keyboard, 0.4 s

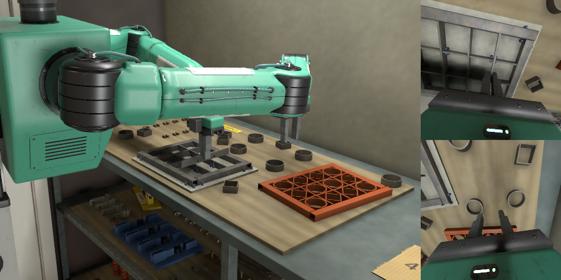R 237 461 1363, -1 100 0, 77 1 63, 36. L -11 496 1304, 1 100 0, 63 0 -77, 4. Base. Camera 1422, 0 33 94, 100 -1 0

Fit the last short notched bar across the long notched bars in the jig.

L> f10 x4
